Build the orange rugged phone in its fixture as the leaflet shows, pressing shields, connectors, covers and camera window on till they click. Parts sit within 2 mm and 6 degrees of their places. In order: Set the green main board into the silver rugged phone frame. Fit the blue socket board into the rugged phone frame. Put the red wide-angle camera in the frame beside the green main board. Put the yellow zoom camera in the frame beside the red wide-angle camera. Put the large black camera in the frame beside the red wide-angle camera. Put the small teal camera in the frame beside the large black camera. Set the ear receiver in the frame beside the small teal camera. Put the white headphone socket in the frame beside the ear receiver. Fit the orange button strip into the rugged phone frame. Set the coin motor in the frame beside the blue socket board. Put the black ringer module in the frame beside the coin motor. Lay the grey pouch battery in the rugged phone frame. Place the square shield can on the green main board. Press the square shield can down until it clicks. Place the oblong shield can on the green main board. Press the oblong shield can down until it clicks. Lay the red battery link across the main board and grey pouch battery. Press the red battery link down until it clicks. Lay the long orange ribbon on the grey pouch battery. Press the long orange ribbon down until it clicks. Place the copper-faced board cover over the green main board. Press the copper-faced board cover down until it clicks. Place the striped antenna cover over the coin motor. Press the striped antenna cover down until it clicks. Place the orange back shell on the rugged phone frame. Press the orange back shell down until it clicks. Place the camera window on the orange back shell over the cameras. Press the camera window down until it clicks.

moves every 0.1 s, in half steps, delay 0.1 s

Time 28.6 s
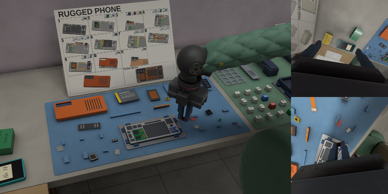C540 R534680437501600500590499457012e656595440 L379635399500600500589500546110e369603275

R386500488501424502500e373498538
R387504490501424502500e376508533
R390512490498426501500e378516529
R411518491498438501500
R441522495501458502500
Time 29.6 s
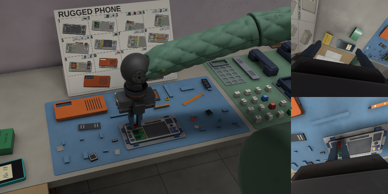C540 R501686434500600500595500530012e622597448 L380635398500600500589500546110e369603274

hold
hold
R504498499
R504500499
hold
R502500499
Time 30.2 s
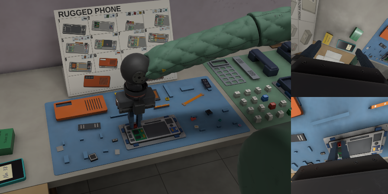C540 R501687434500600500595500530012e622598449 L379635399500600500589500546110e369603274

R502500499
R502502499
R502502499
hold
hold
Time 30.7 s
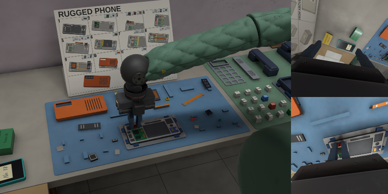C540 R501688434500600500595500530012e622598449 L379635399500600500589500546110e369603274

R503500500501498502504
hold
R503494500500500500500
R502484499
R505478503500512500500
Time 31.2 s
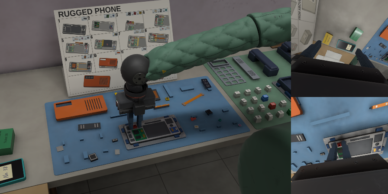C540 R501687434500600500595500531016e622598449 L379635399500600500589500546110e369603274

R512478511500530500500e503492497
R519482520500552500505e510490497
R524482529501572502500e517490496
R528486534501586502500e520494496
R531486537500592500500e520494496
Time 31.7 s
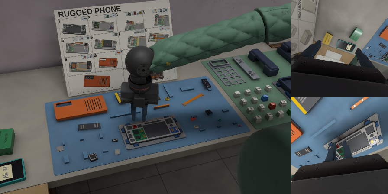C540 R506683440500600501598500480021e628594447 L379635399500600500589500546110e369603274

R528488534498588501500e517496496
R528492534500588500500e519498497
R529498535500590500500e516498497
R529496535500590500500e513496497
R529496535500592500500e513498497
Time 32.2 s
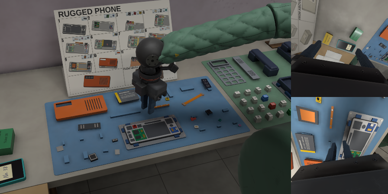C540 R513681450500600500553500415021e635591445 L379635399500600500589500546110e369603274

R531498534500590500500e513500497
R529498535500588500500e513498497
R529498535500588500500e509498498
R529496535501590502500e510496497
R531498534502592499500e509498498
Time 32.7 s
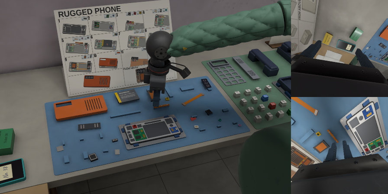C540 R520681459500600500475500403021e641589443 L379635399500600500589500546110e369603274

R529500535500590500500e504500499
R527502535500590500500e504500499
R529504535500592500500e504500499
R531504534500590500500e502500499
R527504529500578500500
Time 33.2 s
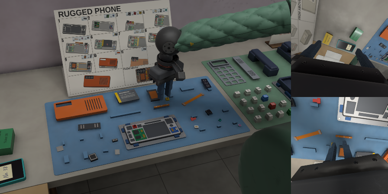C540 R527683468500600500412500452021e645587441 L379635399500600500589500546110e369603274

R521506525502562499500
R512506514502536499500
R507510505500516500500
R504508499
hold
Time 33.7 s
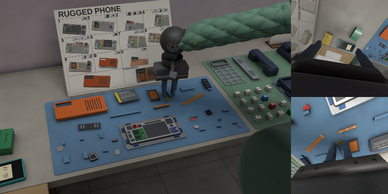C540 R530685471500600500402500481021e646588441 L379635399500600500589500546110e369603274

R502498499
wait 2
R502514499
R502528499
R502526499
R502510499
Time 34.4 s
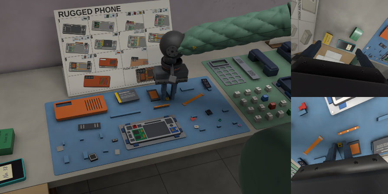C540 R530690471500600500402500481021e645590442 L379635399500600500589500546110e369603274

hold
hold
R502496499501500502489
hold
R503498500500500500500
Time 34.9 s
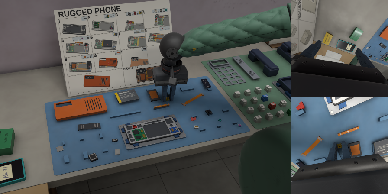C540 R530690471500600500402500481012e646590442 L379635399500600500589500546110e369603274

R503498500500500500497
hold
R502498499
R502500499
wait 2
R502490499
R502480496500496500500
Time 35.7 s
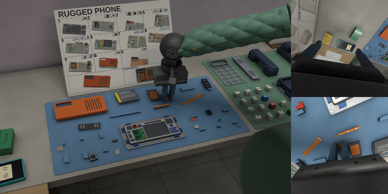C540 R530690471500600500402500481012e646590442 L379635399500600500589500546110e369603274

R494466484500480500500e487488500
R483460467500458500500e480486501
R468462449500434500500e471492506
R462472438500418500500e464502510
R458484431500408500500e461506512
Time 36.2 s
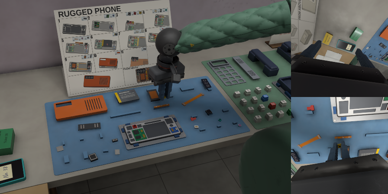C540 R524681462500600500419500441012e643586442 L379635398500600500589500546110e369603274

R457494429500406500500e456510513
R458498431498408501500e452512514
R458500431498408501500e452512514
R457502429500406500500e448514515
R460510434500410500500e445520515
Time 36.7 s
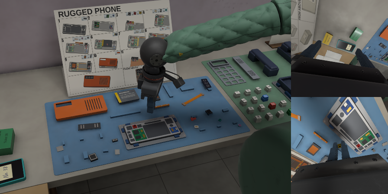C540 R512681444500600500490500400012e633587444 L379635399500600500589500546110e369603274

R467518444500426500500e452522514
R479520463498450501500e462522511
R491518479498474501500
R499512493
R503506500
